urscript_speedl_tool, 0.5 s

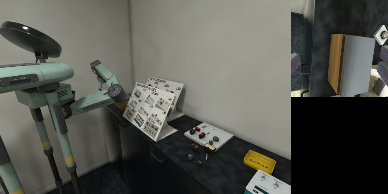R -335 315 1175, 17 88 45, 67 -44 60, 120. Base. Camera 509, -1 32 95, 100 2 0

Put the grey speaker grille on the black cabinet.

speedl(in_tool([-0.090, 0.115, 0.068, 0.61, -0.32, 0.22]), a=5)
rq_move(0)
set_base([0.000, 0.000, 0.000])
